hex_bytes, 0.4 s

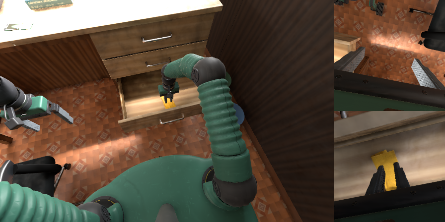R 10 823 492, 0 100 0, -96 0 -26, 22. L -425 539 219, 0 100 0, -97 0 -25, 110. Base. Head -14 63. Camera 1363, 0 89 45, 100 0 0

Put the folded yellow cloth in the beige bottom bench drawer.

8BF8B4981800800800CC8800800800800800800000800800800800800
